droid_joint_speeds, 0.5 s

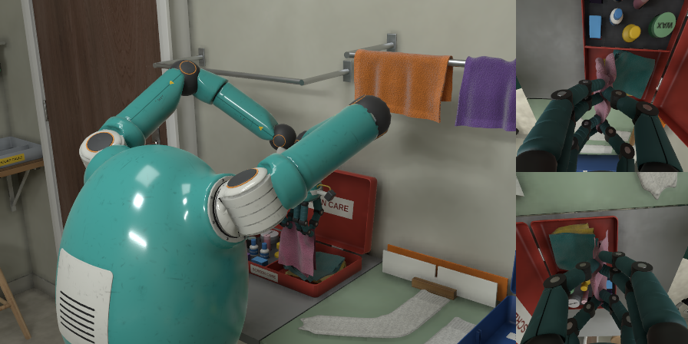R joints 117 39 -106 95 112 -62 -109, 449 -26 167, 0 3 -100, -100 -1 0, 0, tips 0 -12 145, 12 3 145, -12 1 147. L joints 124 39 -118 97 -59 54 65, 453 49 169, 0 -4 -100, 100 1 0, 0, tips 0 9 144, 12 -4 145, -12 -4 146. Torso joints 478. Base. Camera -799 -1033 846, 69 65 -31, 68 -73 -4

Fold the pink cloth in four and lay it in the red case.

[-0.01, -0.01, 0.01, -0.05, 0.01, -0.02, -0.03, 1.00, 0.000, 0.000, 0.000, 0.000, 0.000, 0.000, 0.000, 0.000, 0.000, 0.00, -0.01, 0.00, -0.03, -0.01, 0.01, -0.01, 1.00, 0.000, 0.000, 0.000, 0.000, 0.000, 0.000, 0.000, 0.000, 0.000, 0.000, 0.000, 0.000, 0.000]
